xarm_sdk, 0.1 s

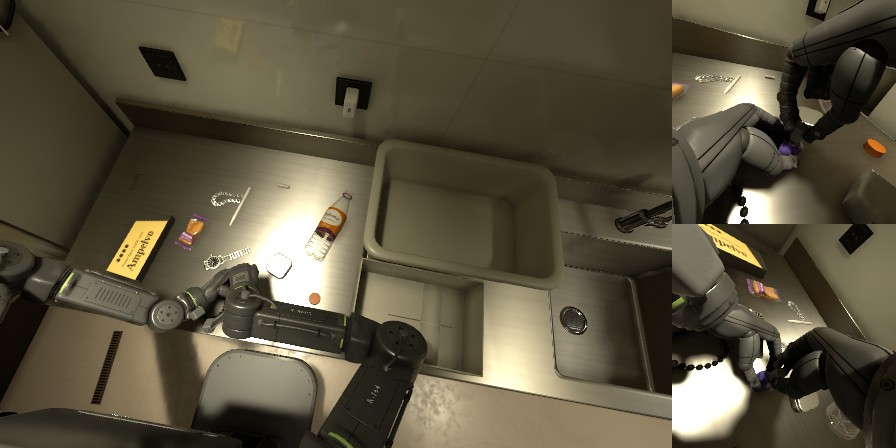R 381 0 862, 3 -2 -100, 87 48 2, 7, tips 11 27 104, 20 46 105, 5 47 106, -9 36 47, -19 35 43. L 385 2 819, 8 -81 -59, -100 -9 0, 15, tips 13 -23 105, 20 -51 106, 5 -52 105, -9 -36 47, -18 -35 43. Base. Camera 248 -212 1666, 38 2 -92, 16 -99 5
right.set_servo_cartesian([381.1, -0.4, 862.2, 178.7, 1.8, 118.9])
right.set_gripper_position(75)
right.move_thumb(11.3, 27.1, 104.1)
right.move_index(19.7, 46.3, 104.8)
right.move_middle(5.2, 47.2, 105.7)
right.move_ring(-8.6, 36.5, 47.2)
right.move_little(-18.7, 35.2, 43.2)
left.set_servo_cartesian([384.7, 2.2, 818.5, -180.0, -54.1, -84.6])
left.set_gripper_position(160)
left.move_thumb(12.9, -23.5, 104.6)
left.move_index(20.4, -50.7, 105.7)
left.move_middle(5.1, -51.7, 105.1)
left.move_ring(-8.6, -36.1, 46.8)
left.move_little(-18.2, -34.9, 43.0)
base.move(0.0, 0.0, 0.0)

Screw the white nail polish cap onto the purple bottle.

right.set_servo_cartesian([380.8, 1.2, 862.6, 177.9, 1.4, 105.4])
right.set_gripper_position(0)
right.move_thumb(14.9, 38.0, 101.1)
right.move_index(18.2, 39.7, 102.2)
right.move_middle(5.0, 43.1, 103.9)
right.move_ring(-8.7, 36.7, 47.0)
right.move_little(-18.4, 35.1, 43.3)
left.set_servo_cartesian([385.4, 2.0, 818.8, -180.0, -54.1, -84.4])
left.set_gripper_position(0)
left.move_thumb(16.3, -34.8, 101.6)
left.move_index(19.2, -44.6, 103.8)
left.move_middle(4.8, -47.2, 103.2)
left.move_ring(-8.8, -35.5, 47.2)
left.move_little(-17.9, -34.9, 43.1)
